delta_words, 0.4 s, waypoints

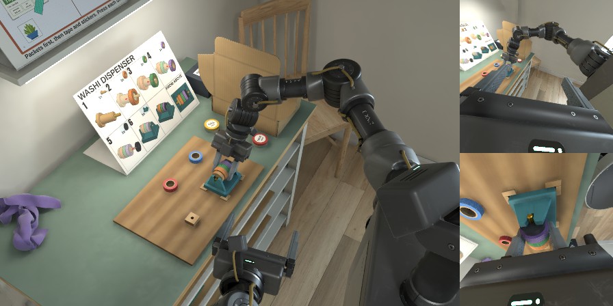R -10 1027 895, -29 91 -30, 85 10 -51, 44. L 68 684 457, 29 24 93, 95 1 -30, 110. Camera 1086, 1 72 69, 100 -1 0

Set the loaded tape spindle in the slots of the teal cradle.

R down 3 near 1 tipaway 0 close 9 L right 0
